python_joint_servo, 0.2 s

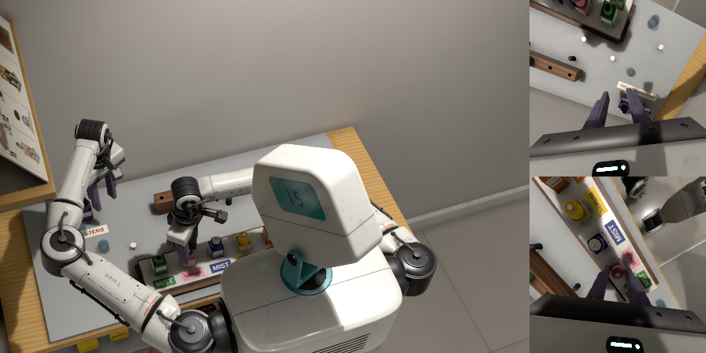R joints 88 -13 -93 70 -91 87 -145, 399 145 85, 0 0 -100, -75 66 0, 37. L joints 100 42 -98 69 -83 91 -123, 568 311 159, 0 0 -100, -50 87 0, 41. Torso joints 348. Base. Camera -544 404 1728, 54 -26 -80, -35 -94 7
right.servo_j([1.533, -0.233, -1.623, 1.227, -1.591, 1.518, -2.525])
right.gripper.move(0.037)
left.servo_j([1.738, 0.725, -1.712, 1.213, -1.445, 1.584, -2.139])
left.gripper.move(0.041)
torso.move(0.348)
base.move(0.000, 0.000, 0.000)

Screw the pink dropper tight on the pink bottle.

right.servo_j([1.536, -0.233, -1.626, 1.225, -1.588, 1.515, -2.847])
right.gripper.move(0.017)
